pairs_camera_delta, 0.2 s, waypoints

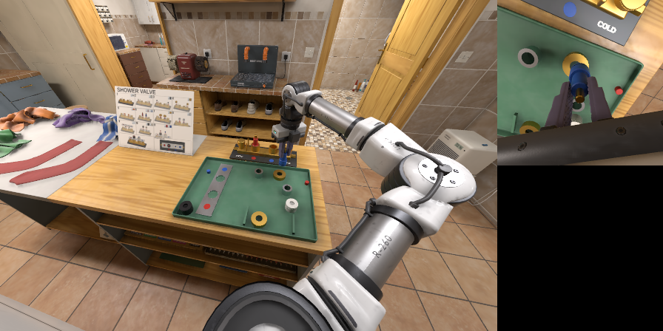R 140 -48 645, 0 74 67, 92 -26 29, 21. Base. Camera 1380, 0 -74 -67

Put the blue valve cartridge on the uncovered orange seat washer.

position x=-10 y=-48 z=+38 rotation rx=+0.6 ry=+0.3 rz=-0.5 grip=-21 | base forward=+0 left=+0 turn_left=+0.0
